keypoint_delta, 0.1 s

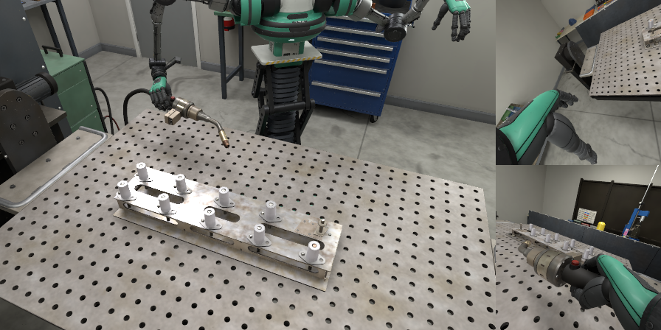R -325 764 1294, 39 82 -42, -16 -39 -91, 7, tips 19 41 122, 19 73 125, 5 52 123, -12 61 121, -28 65 109. L 730 456 1308, 0 100 0, -26 0 97, 96, tips 15 12 123, 21 -106 124, 4 -106 125, -13 -107 122, -28 -104 102. Base. Camera 916, 0 64 77, 100 0 0

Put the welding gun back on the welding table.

R506522515507495496509501508t501529484i501486497m500496498r500500500l500500500 L502501501500499500500499500 B500500500
